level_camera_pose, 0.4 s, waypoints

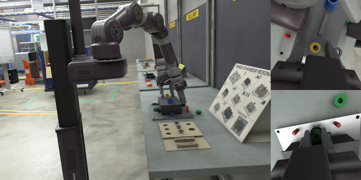R 255 347 1239, 25 97 -1, 0 -1 -100, 29. L 175 321 1298, 9 84 -53, -99 0 -17, 53. Base. Camera 410, -1 21 98, 100 7 0
R564587560525597499500499400029 L544580575509584447401500483053 B500500500

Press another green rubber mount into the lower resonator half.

R564587560525597499500498400018 L544582575509585447402499482053 B500499500
